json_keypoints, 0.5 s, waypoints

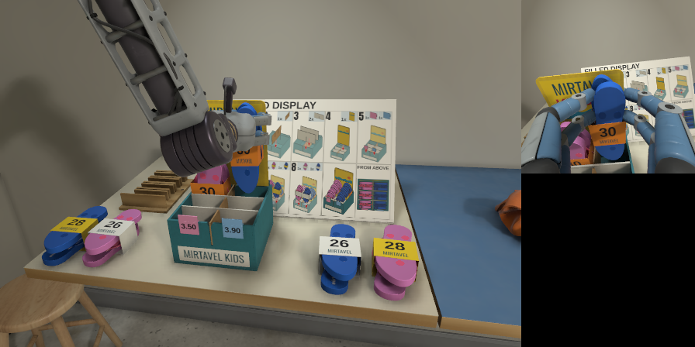R 860 -35 268, 69 70 -18, 70 -71 -7, 38, tips 19 -25 145, 18 30 145, -18 28 146, -18 -26 145. Base. Camera 514 -662 475, 47 78 -41, 85 -53 -4
{"arm": {"points": [777.2, -118.8, 288.9, 839.6, -13.9, 269.7, 880.6, -55.4, 265.4], "thumb": [18.8, -24.7, 145.3], "index": [18.4, 29.7, 145.3], "middle": [-18.4, 27.9, 145.6], "ring": [-18.4, -25.8, 145.3]}, "base": [0.0, 0.0, 0.000]}

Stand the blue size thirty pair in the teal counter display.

{"arm": {"points": [776.4, -118.2, 234.0, 844.1, -18.4, 215.4, 874.9, -49.7, 211.8], "thumb": [18.8, -20.7, 144.3], "index": [18.4, 24.1, 143.9], "middle": [-18.4, 10.2, 140.2], "ring": [-18.4, -11.1, 140.8]}}
